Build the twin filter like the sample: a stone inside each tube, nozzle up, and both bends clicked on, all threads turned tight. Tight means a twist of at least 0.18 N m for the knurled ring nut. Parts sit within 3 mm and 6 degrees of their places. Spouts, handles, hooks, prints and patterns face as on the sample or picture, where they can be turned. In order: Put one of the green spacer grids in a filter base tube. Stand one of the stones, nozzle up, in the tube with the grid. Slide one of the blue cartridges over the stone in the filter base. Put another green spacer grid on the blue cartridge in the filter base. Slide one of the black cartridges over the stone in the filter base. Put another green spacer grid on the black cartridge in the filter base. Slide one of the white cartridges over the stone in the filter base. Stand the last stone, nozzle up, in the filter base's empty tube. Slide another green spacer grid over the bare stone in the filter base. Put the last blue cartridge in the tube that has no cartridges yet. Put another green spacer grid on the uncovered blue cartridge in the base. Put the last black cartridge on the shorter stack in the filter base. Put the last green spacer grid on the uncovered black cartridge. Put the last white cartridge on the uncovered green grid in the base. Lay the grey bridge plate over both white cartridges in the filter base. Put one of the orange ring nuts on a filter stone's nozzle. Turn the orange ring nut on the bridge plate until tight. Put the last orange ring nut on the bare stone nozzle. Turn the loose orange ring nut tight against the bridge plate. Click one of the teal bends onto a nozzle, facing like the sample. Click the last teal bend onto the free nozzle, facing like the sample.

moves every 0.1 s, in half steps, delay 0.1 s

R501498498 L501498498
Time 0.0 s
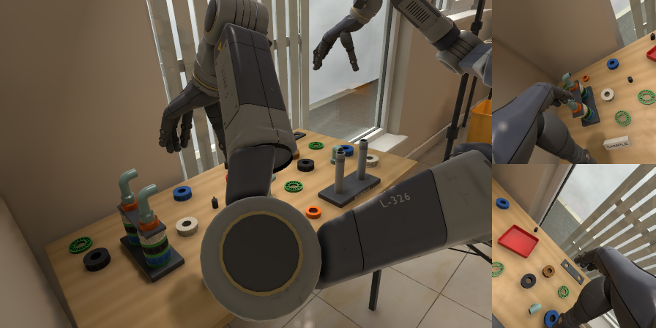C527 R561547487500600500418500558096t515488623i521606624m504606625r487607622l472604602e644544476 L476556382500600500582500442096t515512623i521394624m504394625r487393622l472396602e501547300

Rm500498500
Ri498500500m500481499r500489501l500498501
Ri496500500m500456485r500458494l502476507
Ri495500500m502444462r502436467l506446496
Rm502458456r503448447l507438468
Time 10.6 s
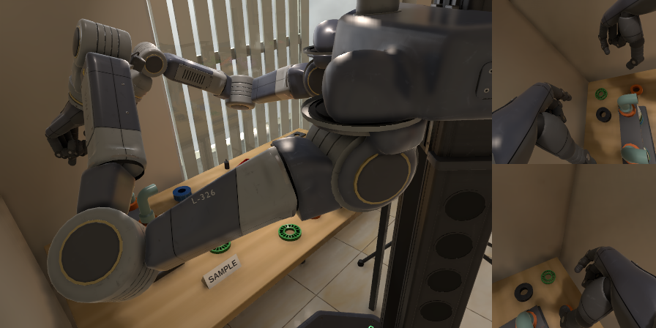C527 R408571424492592460402501520041t513509620i515586620m506543574r490540566l479539560e491560485 L422560385500600500594500467072t515512623i516395624m506456574r490460566l479461560e460555315

R449550460488508503500e482520464
R456568473489506505500
R462582481489506505500t502499500
R464590486490506503500
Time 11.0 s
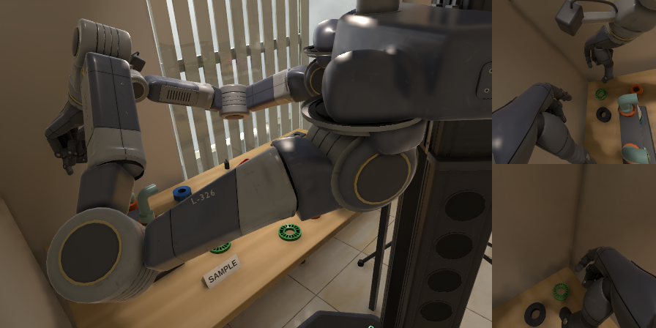C527 R396579415489588453403501525042t513507619i515586620m506543574r490541566l479539560e487565476 L422560385500600500594500467072t515512623i516395624m506456574r490460566l479461560e460555315

R465592488491506504500
R467592487491506504500e501536470
R469590486493506504500e500528469
R471578490493504504500e497524466
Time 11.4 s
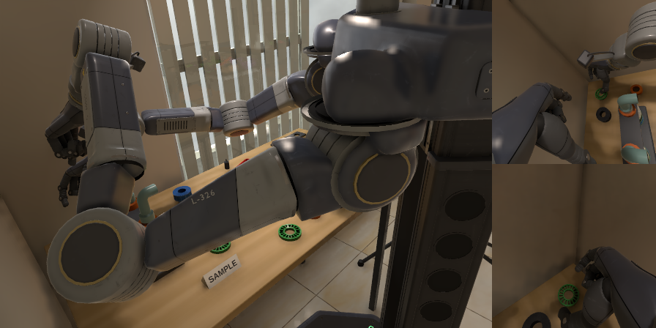C527 R387602410484583447404501529043t515507619i515586620m506543574r490541566l479539560e487575470 L422560385500600500594500467072t515512623i516395624m506456574r490460566l479461560e460556315

R477564494493504504500e496518469
R485544496
R492528497
R497514499498502501500
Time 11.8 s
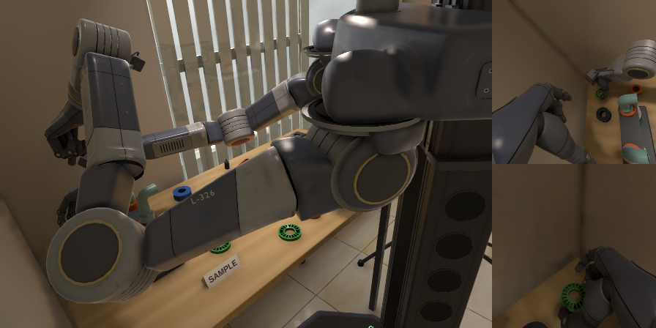C527 R381616408482581444405501531043t515507619i515586620m506543574r490541566l479539560e487579463 L422560385500600500594500467072t515512623i516395624m506456574r490460566l479461560e460555315

hold
hold
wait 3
R502496499
hold
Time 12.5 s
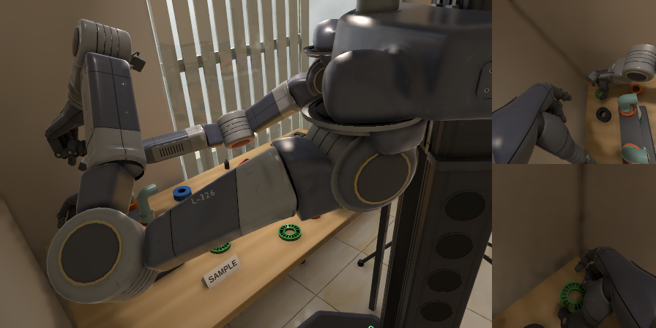C527 R380619408481580443405500532043t515507619i515586620m506543574r490541566l479539560e487579462 L422560385500600500594500467072t515512623i516395624m506456574r490460566l479461560e460555315

hold
hold
R504510503
R503522505501498502500
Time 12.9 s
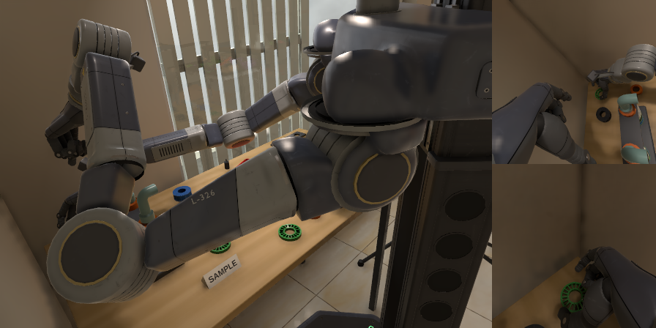C527 R380619408481580443405500532043t515507619i515586620m506543574r490541566l479539560e487579462 L422560385500600500594500467072t515512623i516395624m506456574r490460566l479461560e460555315

R503528505
R504526505
R504514503
R503502501
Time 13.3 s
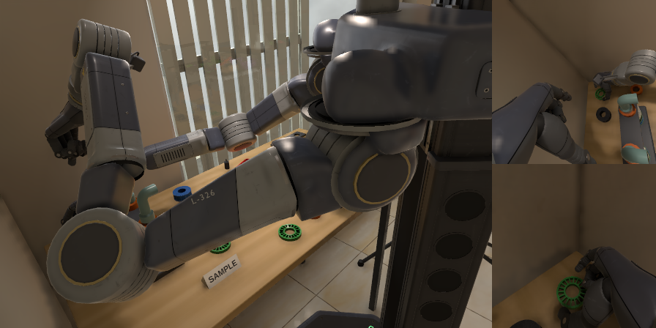C527 R380625409481580443405500531043t515507619i515586620m506543574r490541566l479539560e488581461 L422560385500600500594500467072t515512623i516395624m506456574r490460566l479461560e460555315

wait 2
R503500501
R502504499
R502508499
R504508498
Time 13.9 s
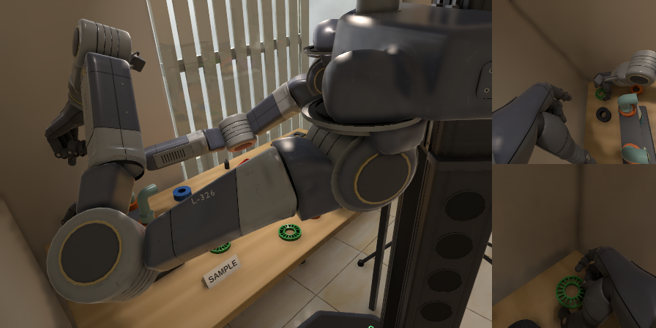C527 R380625409481580443405500532043t515507619i515586620m506543574r490541566l479539560e488582461 L422560385500600500594500467072t515512623i516395624m506456574r490460566l479461560e460555315

R504508498
R503510501
R503510501
R503510501
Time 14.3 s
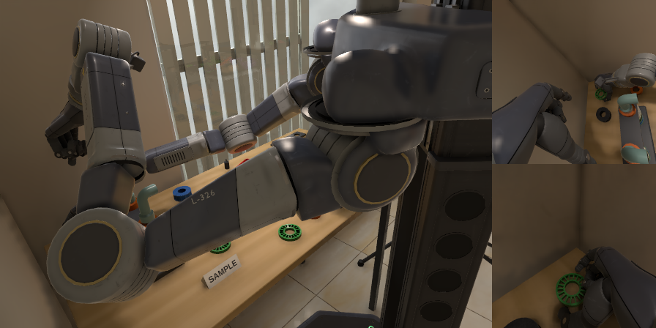C527 R380628409481580443405500531043t515507619i515586620m506543574r490541566l479539560e488582460 L422560385500600500594500467072t515512623i516395624m506456574r490460566l479461560e460555315

R504512500
R502498499500500500500i500501500
R504498498
Rt499500500
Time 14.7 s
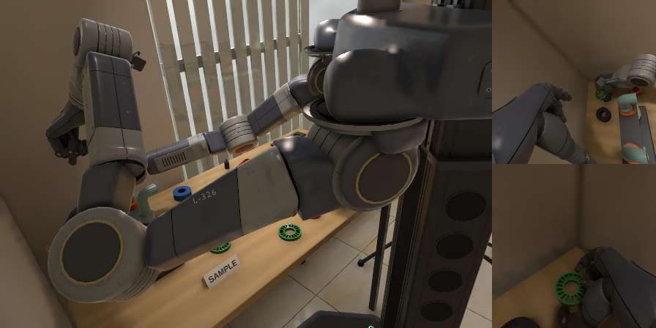C527 R380628409481580443405499531043t516507619i515587620m506543574r490541566l479539560e488583460 L422560385500600500594500467072t515512623i516395624m506456574r490460566l479461560e460555315

hold
hold
R503498501
Rt499501499i500498498
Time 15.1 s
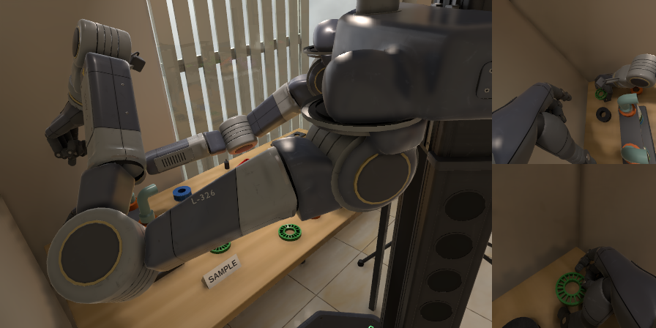C527 R380628409481580443405500531043t516507619i515587620m506543574r490541566l479539560e488583460 L422560385500600500594500467072t515512623i516395624m506456574r490460566l479461560e460555315

R503504501t499505492i500495492
R504512500500498500500t499506491i500493490
R504512500t500509492i500494495
R503504501500500500500t499505500m500500499r500500499l500500499
Rt500507500i501494499m500500497r500500497l500500497
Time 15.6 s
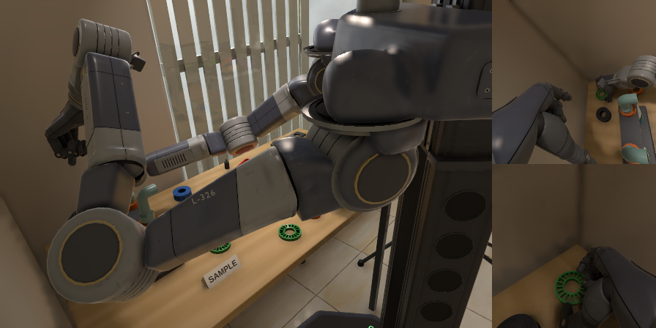C527 R380630409481580443405500531034t516513611i515580611m506543574r490541566l479539560e488583460 L422560385500600500594500467072t515512623i516395624m506456574r490460566l479461560e460555315

Rt500507500i501492498l501500497
Rm500500497r500500497
Rt499507499m500500497r500500497l501501498
Rm500500497l501500498
Rm500500497r500500497l500500498
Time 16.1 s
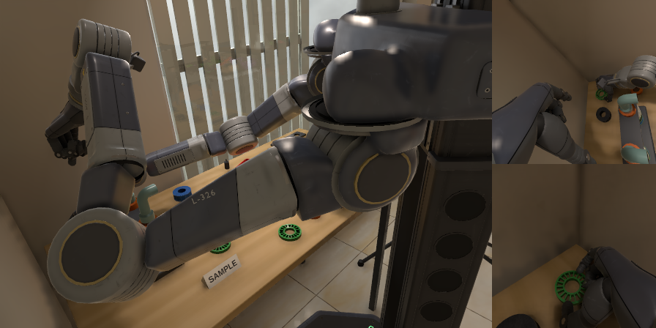C527 R380630409481580443405500531032t516514611i515578611m506544570r490541562l479540556e488583460 L422560385500600500594500467072t515512623i516395624m506456574r490460566l479461560e460555315

Rm500500497r500500497l500500498
R502498499
R502496499t500507499m500500497r500501497l500501498
R503486501
R504474500
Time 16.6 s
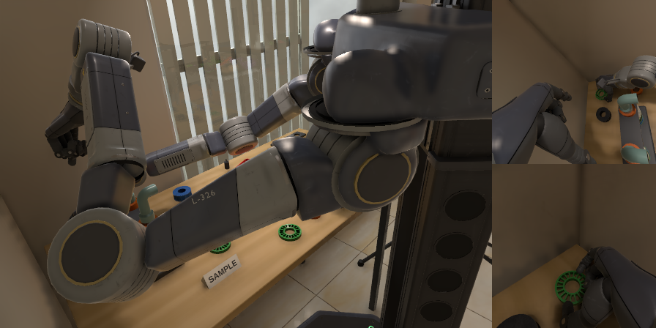C527 R380630409481580443405500531032t516514611i515578611m506544566r491541558l479540553e488583460 L422560385500600500594500467072t515512623i516395624m506456574r490460566l479461560e460555315

R510456502m500501498r499501499l500501499
R515440504
R523426506
R529416508r500501499l500501499e505482538
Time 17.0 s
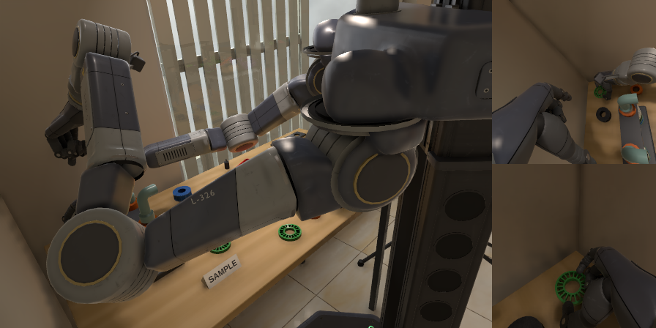C527 R382621410481580443405500531032t515514611i515578611m506544563r490542557l478541552e489582463 L422560385500600500594500467072t515512623i516395624m506456574r490460566l479461560e460555315

R534408510
R537406511
R537406511
R537404511e499468530
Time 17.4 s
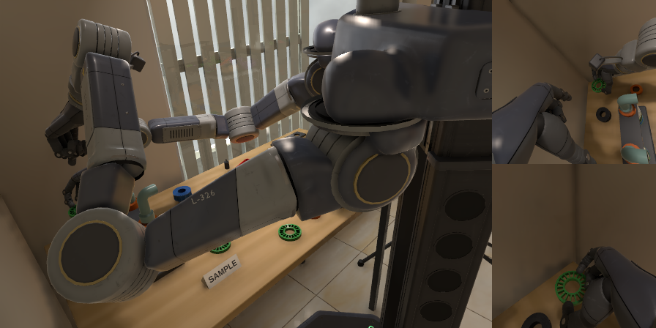C527 R388604412481580443405499531032t515514611i515578611m506545563r490543556l478542551e491579472 L422560385500600500594500467072t515512623i516395624m506456574r490460566l479461560e460556315

R538404510
R538404510
R537406511
R539410512e495460522
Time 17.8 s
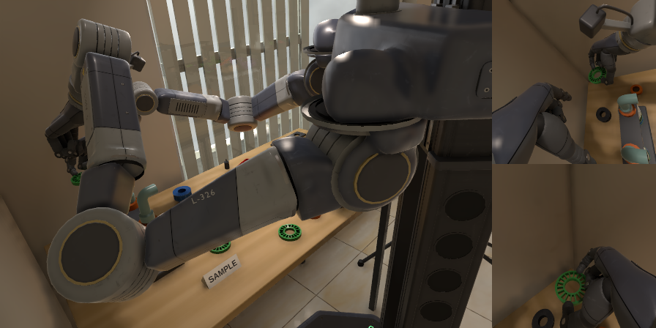C527 R397581415481580443405500531032t515514611i515578611m506545563r490543556l478542551e491572478 L422560385500600500594500467072t515512623i516395624m506456574r490460566l479461560e460555315

R547422515e502464526
R557436517e510476526
R569454522e520492528
R579472526e532506533
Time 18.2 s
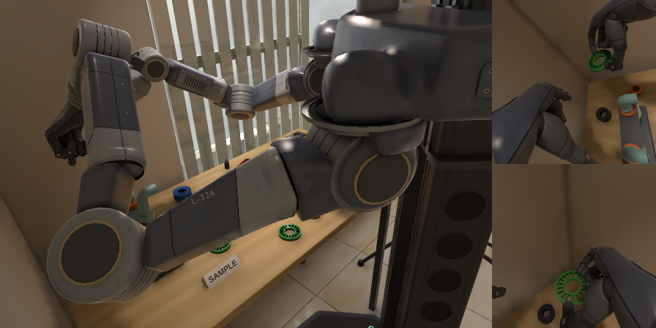C527 R407564418481580443405500531032t515514611i515578611m506545563r490543556l478542551e492565484 L422560385500600500594500467072t515512623i516395624m506456574r490460566l479461560e460555315

R578488524e538516533
R571496523e538518528
R555500518
R538502510
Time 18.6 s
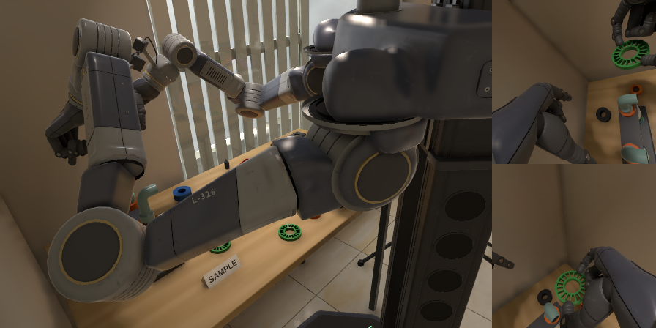C527 R423560424480580443405499531032t515514611i515578611m506545563r490543556l478542551e500568491 L422560385500600500594500467072t515512623i516395624m506456574r490460566l479461560e460555315

R520500504
hold
hold
hold
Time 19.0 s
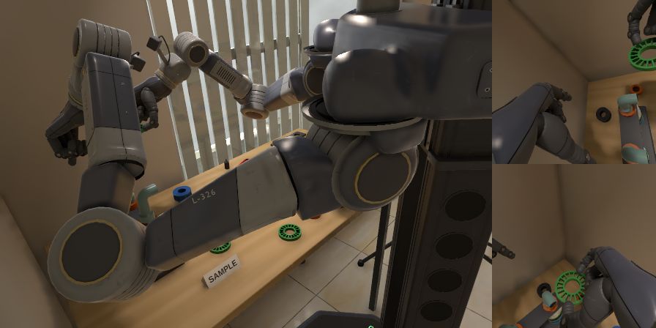C527 R428560425481580443405500531032t515514611i515578611m506545563r490543556l478542551e503570493 L422560385500600500594500467072t515512623i516395624m506456574r490460566l479461560e460555315

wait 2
R501500497
hold
R502500499
hold
Rt502507499
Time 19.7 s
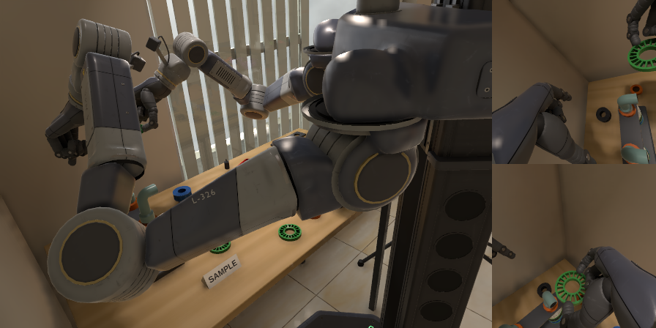C527 R428560425481580443405500531032t515514611i515578611m506545563r490543556l478542551e503570492 L422560385500600500594500467072t515512623i516395624m506456574r490460566l479461560e460555315

B500500499
B498498492
B496495480
B493493468
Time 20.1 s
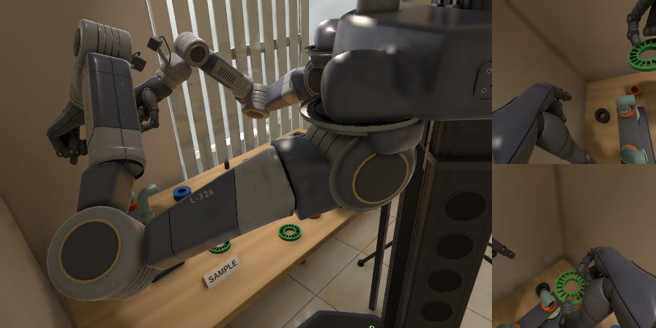C527 R429560427480580443405500533032t517514611i515578611m506545563r490543556l478542551e504570493 L422560388500600501594500466072t515512623i516395624m506456574r490460566l479461560e460555316

B491490457
B489488447
B487486439
B485485433
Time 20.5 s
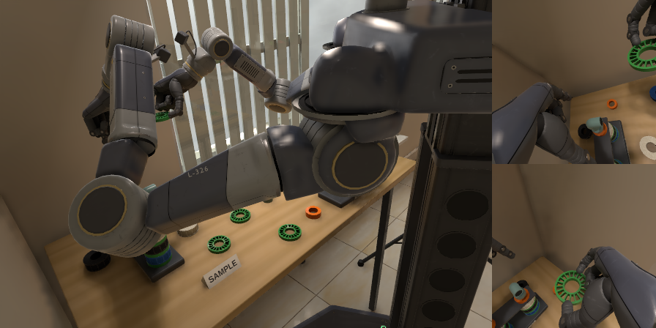C527 R442560450472580447411500546032t517514611i515578611m506545563r490543556l478542551e523570503 L430560411500600500588500452072t515512623i516395624m506456574r490460566l479461560e456555333

B484484429
B484484426
B484484425
B484484427
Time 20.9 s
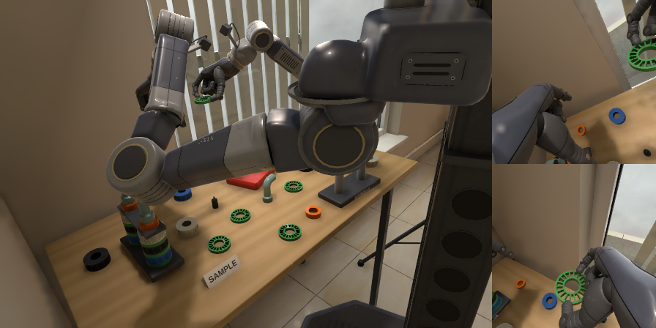C527 R468560480461580454424500565032t517514611i515578611m506545563r490543556l478542551e558570513 L448560445500600500575500434072t515512623i516395624m506456574r490460566l479461560e456555362

B484484431
Rt499507499 B486486436
B488488443
B490490453
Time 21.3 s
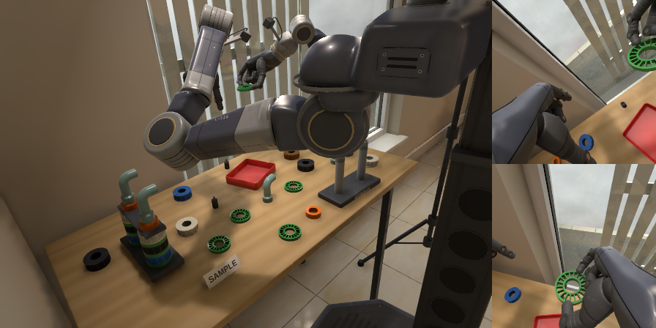C527 R495560500453580462437500578032t517514611i515578611m506545563r490543556l478542551e594570516 L468560470500600500562500421072t515512623i516395624m506456574r490460566l479461560e462555390

B492491464
B495494475
B498497486
hold
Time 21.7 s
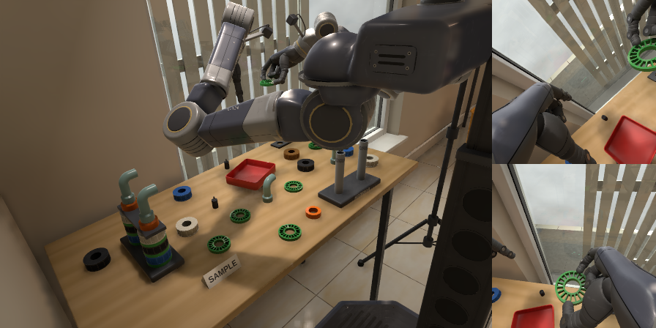C527 R514560510449580468447500585032t516515611i515579611m506545563r490543556l478542551e614570514 L484560484500600500551500414072t515512623i516395624m506456574r490460566l479461560e467555404

hold
hold
hold
hold
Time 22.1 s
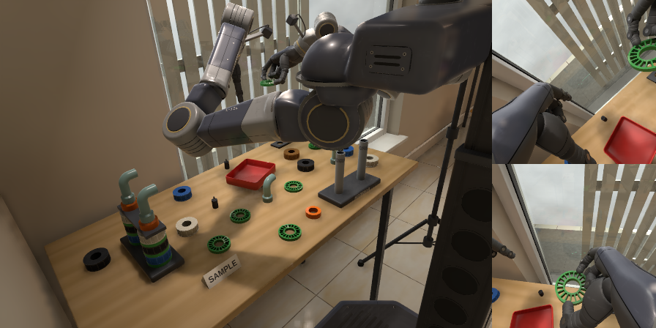C527 R514560510449580468447500585032t516515611i515579611m506545563r490543556l478542551e615570514 L484560484500600500551500414072t515512623i516395624m506456574r490460566l479461560e468555405

hold
hold
hold
R501496498 L501496498
R501486498e498488499 L501486498e500488500
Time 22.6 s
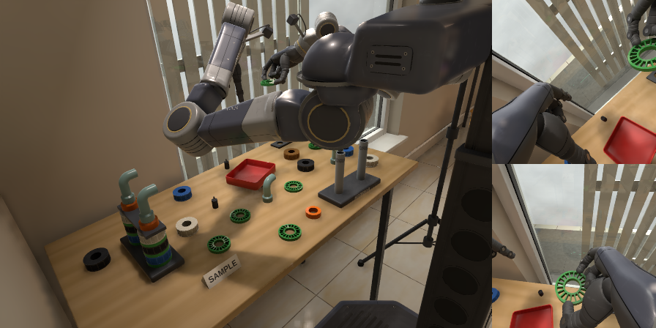C527 R514560510449580468447500585032t516515611i515579611m506545563r490543556l478542551e615570514 L484560484500600500551500414072t515512623i516395624m506456574r490460566l479461560e468555405

R501474498e498476499 L502474496e500476500
R502464496e500466500 L502464496e500466500
R502454496e497458501 L501456498e501458503
R501444498e495450502 L501444498e500450504
